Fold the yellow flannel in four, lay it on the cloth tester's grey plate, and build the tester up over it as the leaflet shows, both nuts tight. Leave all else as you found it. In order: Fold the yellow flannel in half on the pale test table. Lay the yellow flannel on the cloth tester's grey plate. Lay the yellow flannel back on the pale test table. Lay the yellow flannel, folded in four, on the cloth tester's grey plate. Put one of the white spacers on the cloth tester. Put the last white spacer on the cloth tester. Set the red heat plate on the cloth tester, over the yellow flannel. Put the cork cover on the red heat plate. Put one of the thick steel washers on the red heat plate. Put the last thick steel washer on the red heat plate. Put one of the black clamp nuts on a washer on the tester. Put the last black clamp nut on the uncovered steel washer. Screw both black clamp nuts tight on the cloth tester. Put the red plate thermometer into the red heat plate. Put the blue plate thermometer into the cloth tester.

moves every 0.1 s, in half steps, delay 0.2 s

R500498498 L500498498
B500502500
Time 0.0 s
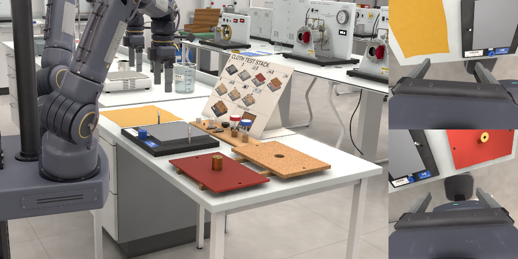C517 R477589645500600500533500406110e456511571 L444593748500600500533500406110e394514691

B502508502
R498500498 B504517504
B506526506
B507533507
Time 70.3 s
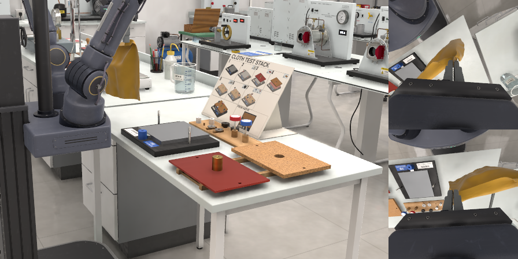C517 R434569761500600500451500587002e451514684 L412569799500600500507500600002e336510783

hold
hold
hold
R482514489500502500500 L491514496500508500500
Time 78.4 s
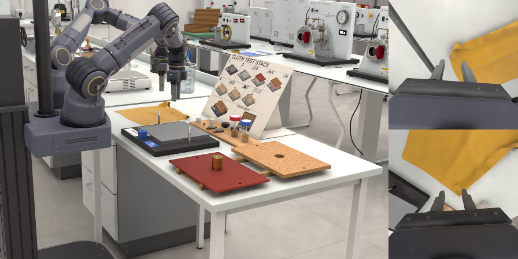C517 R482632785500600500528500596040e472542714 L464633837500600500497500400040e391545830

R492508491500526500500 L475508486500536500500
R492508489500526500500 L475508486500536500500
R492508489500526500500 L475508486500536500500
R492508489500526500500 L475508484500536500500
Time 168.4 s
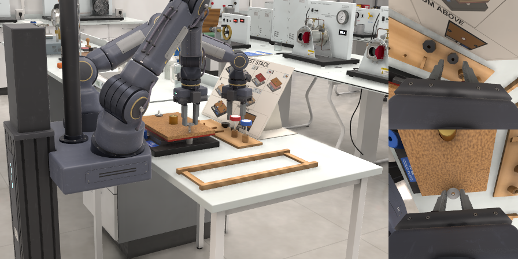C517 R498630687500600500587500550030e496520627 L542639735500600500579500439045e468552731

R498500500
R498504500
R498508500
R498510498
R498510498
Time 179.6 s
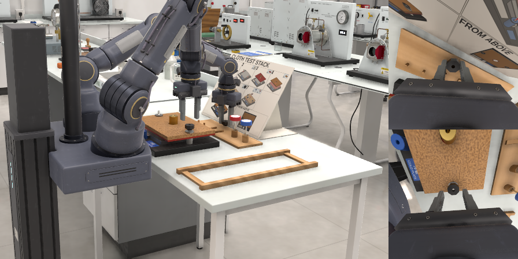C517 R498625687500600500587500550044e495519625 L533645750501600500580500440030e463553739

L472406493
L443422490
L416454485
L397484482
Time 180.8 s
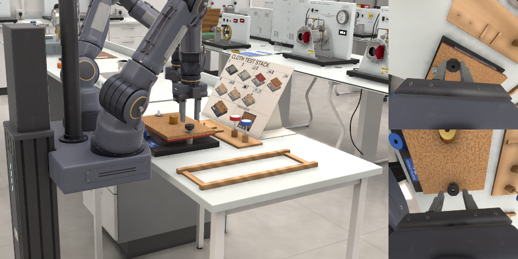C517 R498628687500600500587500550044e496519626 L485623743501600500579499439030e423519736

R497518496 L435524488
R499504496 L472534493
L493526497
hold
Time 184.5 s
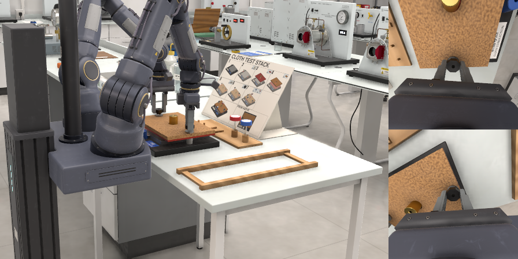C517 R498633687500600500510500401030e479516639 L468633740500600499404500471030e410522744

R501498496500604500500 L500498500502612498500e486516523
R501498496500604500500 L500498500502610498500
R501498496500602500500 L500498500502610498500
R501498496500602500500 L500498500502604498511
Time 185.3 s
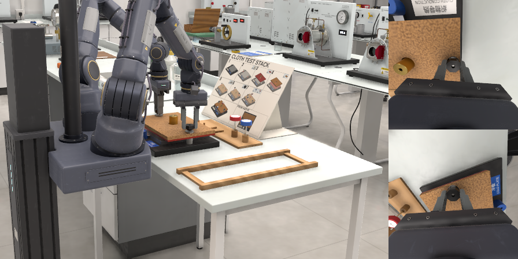C517 R498634687500600500401500484030e463516648 L467634740500600500467500594030e406528752

R499498494500516500500
R499500496
hold
hold
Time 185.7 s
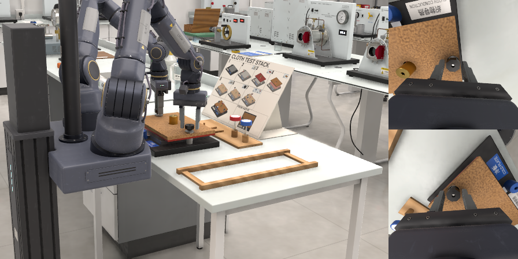C517 R498633687500600500402500518041e459517650 L468633740501600500473500596041e406528752

hold
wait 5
R499498496502454500500 L500498498500454500500
R499498496500408500500 L498498498498408500500
R501498496500390500500 L499498496500390500500
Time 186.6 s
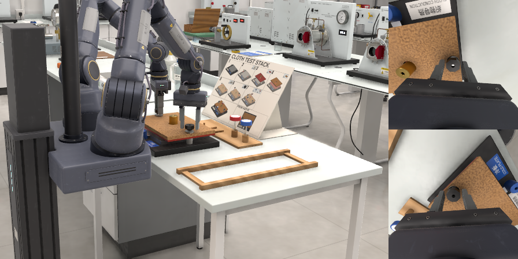C517 R498634687500600500401500514041e459517650 L468634740501600500469500595041e405528752

R500500498500390500500 L500498498500390500500
R500500498500388500500 L500498498500386500500e508490486
R498498498502388500500 L500498498500386500500
R498498498502390500500 L500498498500390500500
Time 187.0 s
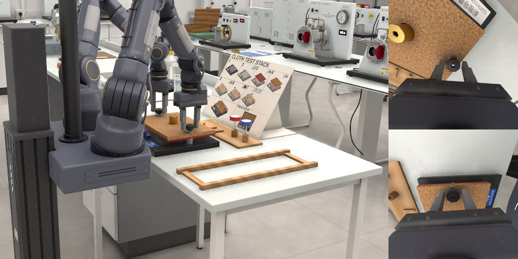C517 R498634687500600500422500438041e467516645 L468633740501600500410501543041e408525748

R500498498500390498500 L499498496500390500500
R500498498500386498500 L498498498500386500500
R500498498500388500500 L500498498500388500500
R499500496500390500500 L500498498498390500500
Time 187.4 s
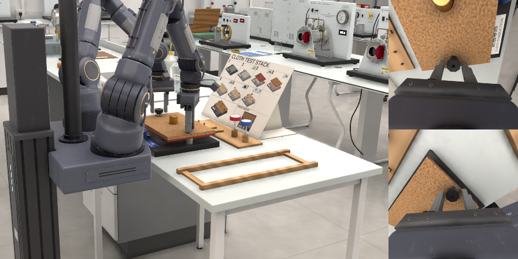C517 R498633687500600501494501400041e476515640 L468634740501600500408501461041e410522744

R500500498500388500500 L500500498500388500500
R500498498500390500500 L498498498500388500500
R500498498500388500500 L497498496500388500500
R500500498500386498500 L500498498500386500500
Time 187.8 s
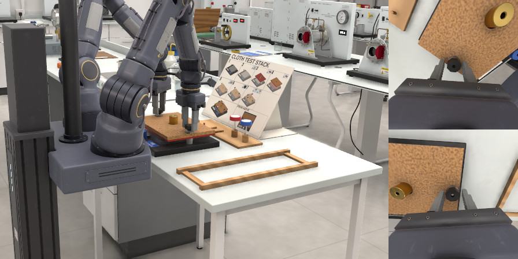C517 R498634687500600500569500428041e485517635 L468634740500600500466500406041e412519741

R498500498500388498500 L500498498500388500500
R498500498500388500500 L500498498500388500500
R499498496500390500500 L499500496500390500500e508496490
R500498498500390500500 L500500498500388498500
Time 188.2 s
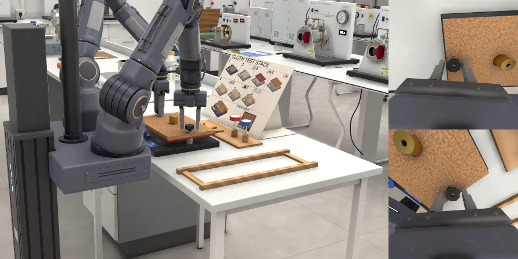C517 R498634687500600500600500503041e492519632 L468633740500600500547500412041e414517737

R498498498500392500500 L498498498500390498500
R498500498502388500500 L498498498498388500500
R500500498502388500500 L500498498498388500500
R500500498500388498500 L500498498500388500500
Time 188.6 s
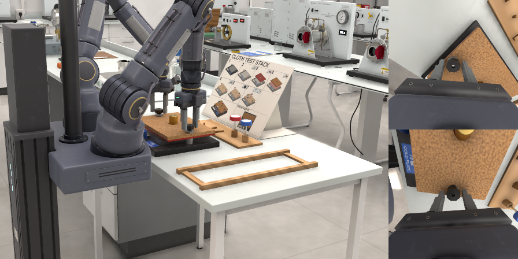C517 R498633687500600500565500576041e499523628 L468633740501600500597499475041e416516733

R500498498500388498500 L500498498500390500500
R498498498500388500500 L498500498500388500500
R500500498500394500477 L500500498500392500477
R500500498502428500500 L500498498500426500500
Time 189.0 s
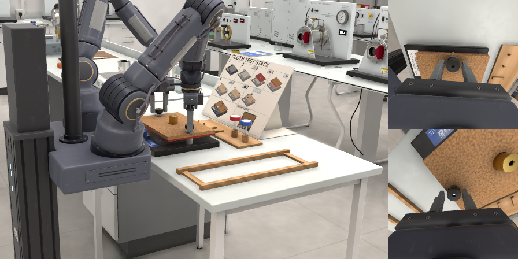C517 R498633687500600500487500599041e506527625 L468633740501600500583500555041e419514730

R498498498502460500500 L498498498500462500500
R498498498500484500500 L498498498500486500500
hold
hold
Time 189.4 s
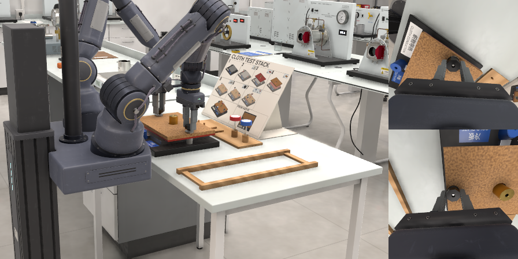C517 R498633687500600501443499582032e510530623 L468633740500600500549500587031e421513726

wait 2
R501500496498548500500 L498498500502546500500
R501500496498594500500 L498498500502592500500
R501500496498614500500 L498498500500612500500e485508527
R501500494498614500500 L500498500502614500500
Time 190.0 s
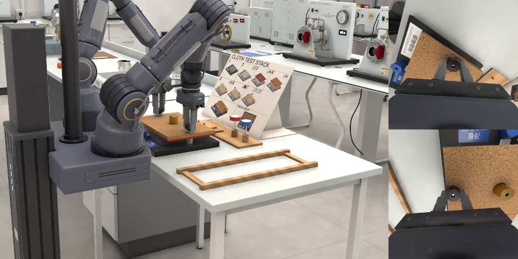C517 R498633687499600501453499588031e510530623 L468633740500600500559500581030e420513727

R501500494498616500500 L500498500502614498500
R501500494498616500500 L500498500502612500500
R501500494498616500500 L500498500502614500500
R501500494498616500500 L500498500500614498500
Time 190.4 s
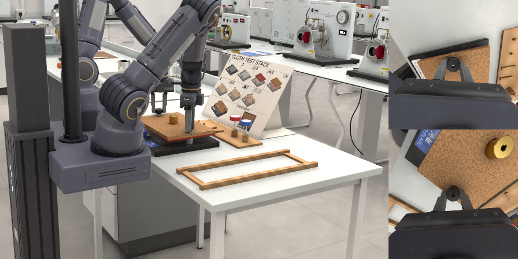C517 R498633687500600501533499594031e503525626 L468634740500600500599500511030e418515732

R499500496498616500500 L500498500502612498500
R499500496498618502500 L500498500502614498500
R499500496500614502500 L500498500500610500500
R501500496500612500500 L500498500502612500500
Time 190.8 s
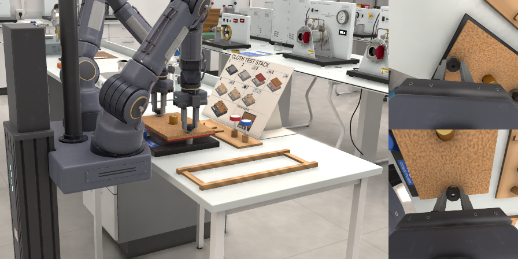C517 R498633687500600501592499538031e496521630 L468634740500600500574500433030e415516735

R501500496500612502500 L500498500502612498500e486512521
R501500496500614502500 L500498500500612500500
R501498496500616502500 L500498500502612500500
R501498496500614502500 L500498500502612498500
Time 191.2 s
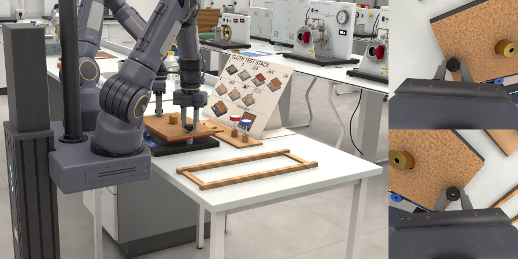C517 R498634687500600501591500458031e489518633 L468634740500600500501500400030e413518739

R501498496500612502500 L500498500502610500500
R501498496500612500500e469494518 L500498500502610500500
R501498496500612500500 L500498500502610498500
R501498496500614500500 L500498498502614498500
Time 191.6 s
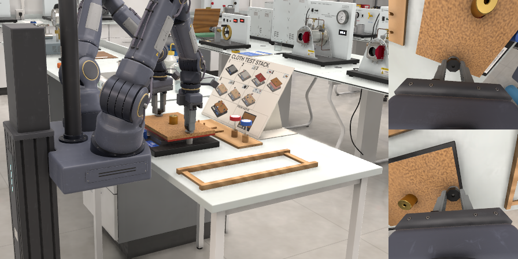C517 R498634687500600501528501404031e481516638 L468634740500600500426500432030e411521743

R501498494500614500500 L500498498502614498500
R501498494500614502500 L500498498502610498500e486518521
R501498494500616502500 L500496498502612498500
R501498494498616500500 L500496498502614498500
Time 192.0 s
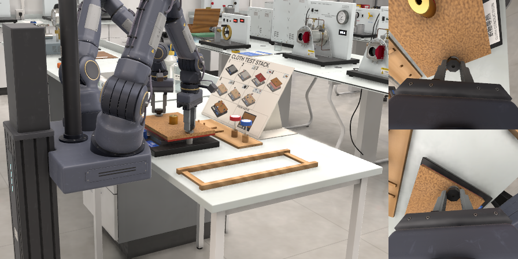C517 R498634687500600501449501414030e473515642 L468634740500600500400500509030e409523746

R501498494498614500500 L500496498502614498500
R501498494500608502511 L500496498500606498511
R501498494500576502500 L500498498500574500500
R501500494498542500500 L500498500500540500500
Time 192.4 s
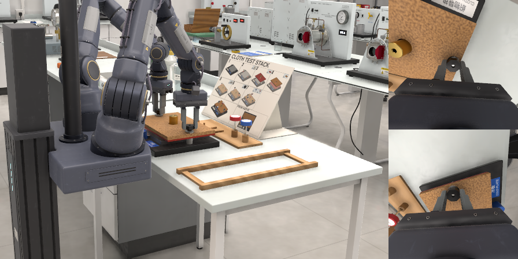C517 R498634687500600501402501481030e464516647 L468634740500600500440500580030e407527751

R501500494498516500500 L500498500500514498500
hold
hold
L499500496500500500500
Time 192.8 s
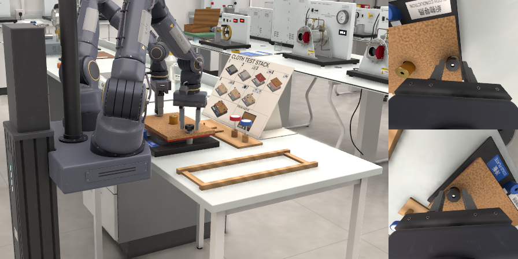C517 R498634687500600500402500518041e459517650 L468634741501600500472500596041e405529752

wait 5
L499498496
hold
hold
hold
R500498498500456500500 L500498498500454500500
R500498498500408500500 L500498498500408500500
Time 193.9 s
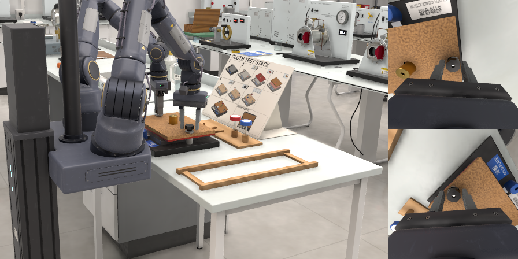C517 R498634687500600500402500518041e459517650 L468634740501600500472501596041e405529752

R500498498502388500500 L501498496500388500500
R498498498502390500500 L499498496500390500500
R498500498500390500500 L498498498500390500500e510490486
R500500498500388498500 L498498498500388500500
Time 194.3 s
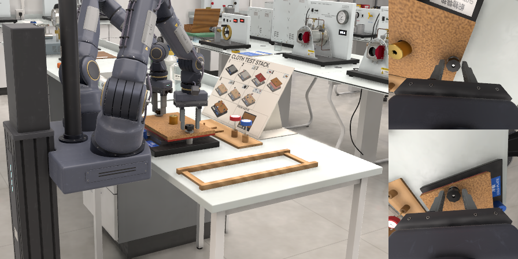C517 R498634687500600501407500464041e466516646 L468634740501600500427501568041e407526749

R500498498500388498500 L500498498498386500500
R499498496500388500500 L500498498498386500500
R499498496500390500500 L500498498500390500500
R500498498500388500500 L500498498500388500500
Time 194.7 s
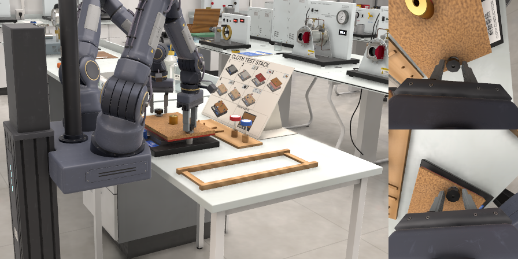C517 R498634687501600501464501407041e474515641 L468634740501600500400501491041e409523746

R498500498500390500500 L500498498500390500500
R500500498500390500500 L500498498500390500500
R500498498500392500500 L500498498498390500500
R500498498500390500500 L498498498498390500500
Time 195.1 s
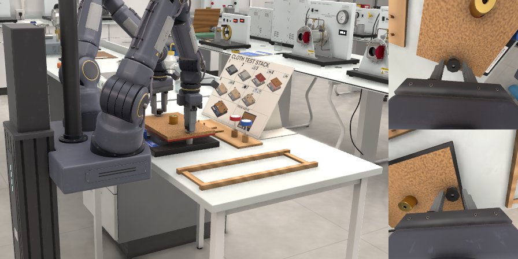C517 R498634687500600501545501411041e483516637 L468634740501600500440501420041e412520741

R500500498502386498500 L498498498500386500500
R500500498502390498500 L499498496500390500500e510494490
R498498498500390500500 L500500498498390500500
R498498498500390500500 L498500498498390500500
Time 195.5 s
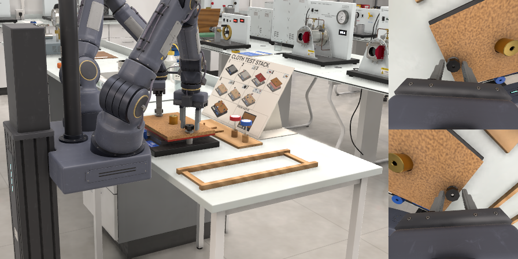C517 R498634687500600501596500473041e491519632 L468634740501600500518500402041e414518738

R500500498500388498500 L500498498500386500500
R499500496500390498500 L500498498500388500500
R497500496500388500500 L500498498500386500500
R498498498500388500500 L500498498500388500500
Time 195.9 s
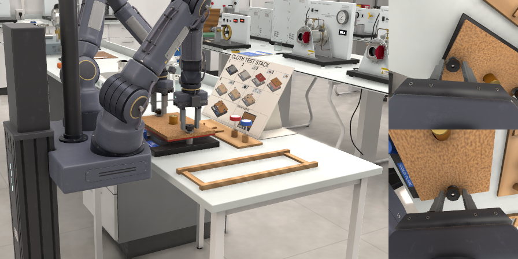C517 R498634687500600501586500552041e498522629 L468634740501600500584499446041e416516735

R500498498500390498500 L498498498500390500500
R500498498500386498500 L498500498500386500500
R498500498500388500500 L500500498500388500500e510498486
R498500498500396500477 L500498498500398500477
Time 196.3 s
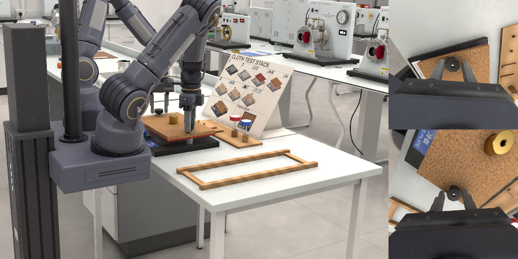C517 R498634687500600500519500598041e505526626 L468634740500600500596499527041e419514730

R500500500500424500500 L498498498500426498500
R500498498500462500500 L498498498500460498500
R498498498502486500500
hold
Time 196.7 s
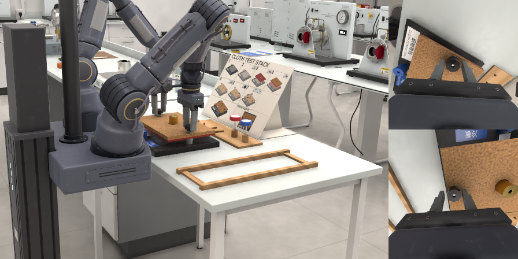C517 R498634687500600500448500586040e510530623 L468634740501600500554499584035e420514727

L498498498500500500500
hold
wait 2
R499500494498548500500 L498498498500548502500
R499500494498594502500 L498498498500594502500
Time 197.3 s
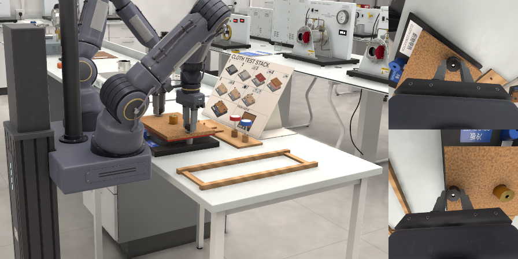C517 R498634687500600501443499582031e511531623 L468634740501600500548500588031e420513727

R499500494500612502500 L498498498500610500500
R499498494500614500500 L500498500502610500500
R499498494498614500500 L500498500502610500500
R499498494498616500500 L500498500502612500500
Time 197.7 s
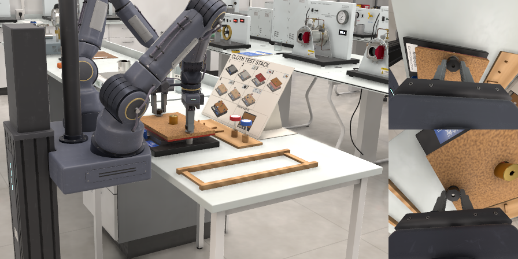C517 R498634687500600501493499600031e507527625 L468634740501600500587499549031e419514730

R499498496500614500500 L500498500502610500500
R499498496500614502500 L500498500502612500500
R499498496500616502500 L502498500502614500500
R499498496498616502500 L502498500502612500500
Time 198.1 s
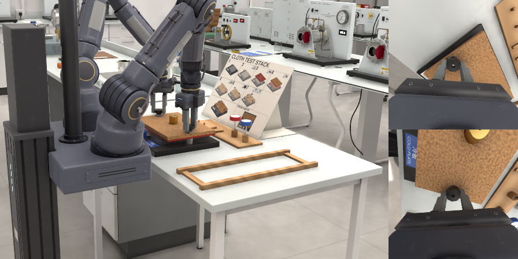C517 R498634687500600501568499573031e500523628 L468634740501600500595499470031e416516733

R499498496498616502500 L502498500502612500500e488510523
R499498496500616502500 L502498500502614500500
R499498496500612502500 L502498500502612498500
R499498496500612502500 L502498498502612498500
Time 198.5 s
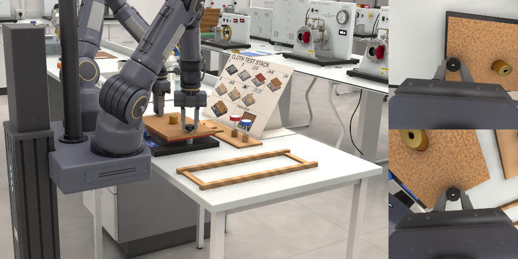C517 R498634687500600501600500496031e493519632 L467634740500600499541499409031e414518737

R501498496500612502500 L502498498502610498500
R501498496500612502500 L502498498502612500500
R501498496500612500500 L502498498502614498500
R501498496500612500500e468494516 L502498498502612498500
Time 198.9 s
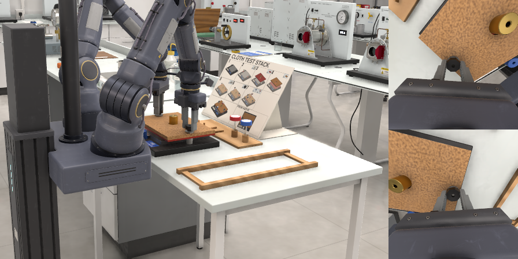C517 R498634687500600500565500424031e485517636 L467634740500600499461499408031e412520741

R501498496500612500500 L501498496502612498500
R501498496500612500500 L501498496502612498500
R501498496500612500500 L501498496502612498500e488516523
R501498494500614500500 L501498496500612498500
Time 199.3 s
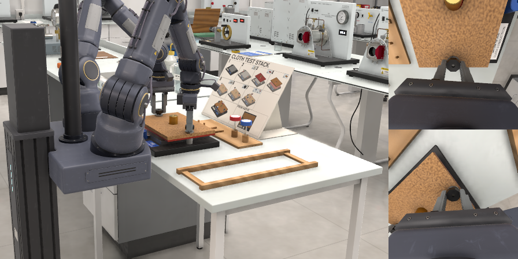C517 R498634687500600501487500401031e478516639 L468634740500600500405500468031e410522744

R501498494500614500500 L501496496500612498500
R501498494500614500500 L499496496500612498500
R501498494498612500500 L499496496500610500500
R501498494498604500511 L499496496500604500511
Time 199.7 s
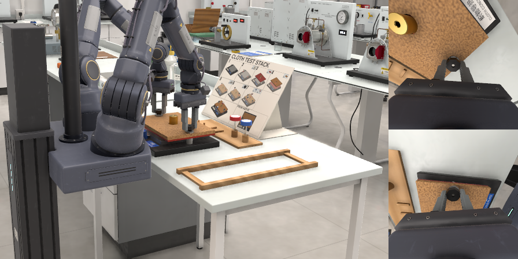C517 R498634687500600501418501443031e469515644 L468634740500600500413500549031e408525749

R501498494500574500500 L499498496500574500500
R501500494500540500500 L499498496500540500500
hold
L498500498500504500500
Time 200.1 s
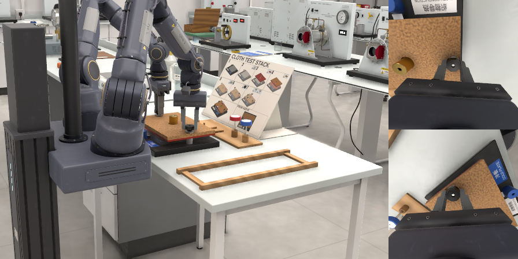C517 R498634687500600501401500512031e461517649 L468634740500600500466500594034e406528752

R500498498500500500500
hold
hold
hold
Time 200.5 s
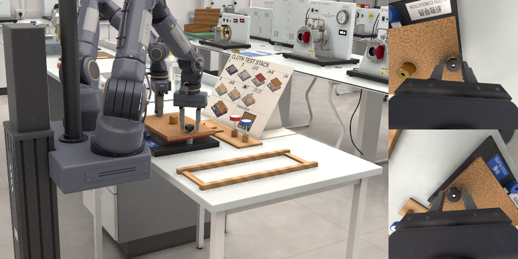C517 R498634687500600501402500518042e460517650 L468634740500600500473500596042e406529752

R500500498500454500500 L500498498500452500500
R500500498500408500500 L500498498500406500500e508490488
R499498496500390500500 L502498498500390500500
R500498498500388500500 L500498498500388500500
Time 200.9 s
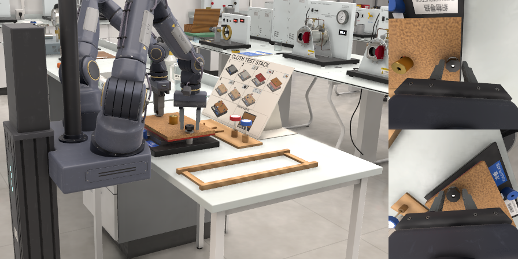C517 R498634687500600500400500496042e462517649 L468634740500600500452501587042e406528752

R500498498502390498500 L499498496500390500500
R500498498502386500500 L499498496500386500500
R499498496500388500500 L500498498500386500500
R500500498500390498500 L498498498500390500500
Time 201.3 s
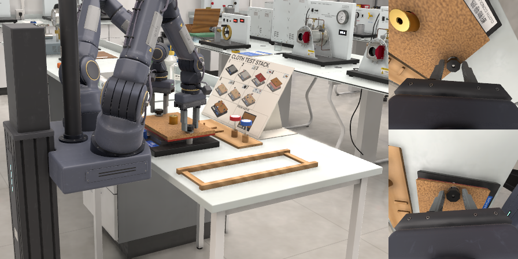C517 R498634687500600501436501423042e470516644 L468634740501600500403501523042e408525748

R498500498500390498500 L500498498500390500500
R498498498500390500500 L500498498500388500500
R499498496500390500500 L500498498500388500500
R500498498500388500500 L500498498500388500500e508494488
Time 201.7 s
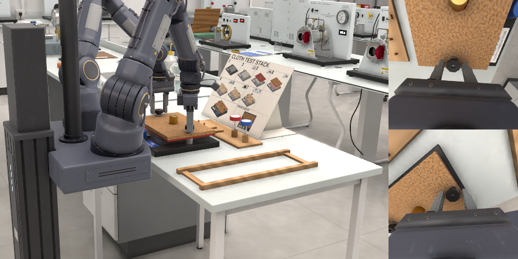C517 R498634687500600500514500401042e479516639 L468634740501600500417501444042e411521744

R500498498500388500500 L499498496498388500500
R500498498500386500500 L498498498498386500500
R500500498500388500500 L500498498500388500500
R500500498500390498500 L500498498500388500500
